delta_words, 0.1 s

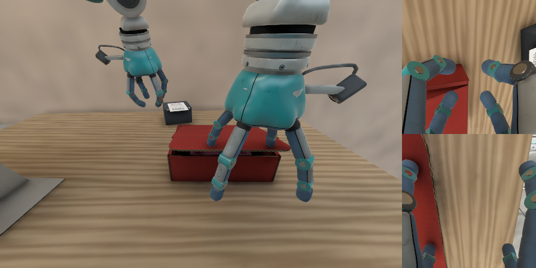R 71 139 174, 0 100 8, -71 5 -70, 126, tips 0 -73 123, 72 0 123, 0 72 123, -73 0 123. L -136 108 410, 1 96 27, -71 -19 68, 42, tips 0 28 123, 28 0 123, 0 -28 123, -28 0 124. Base. Head 0 28. Camera 1060, 0 47 88, 100 0 0

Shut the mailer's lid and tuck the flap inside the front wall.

R down 28 near 10 tipaway 0t500501501i500500501m500500501r501500500 L right 48 up 1 away 17 tipnear 1 open 1i500500501m500499500r500500500 B500500500
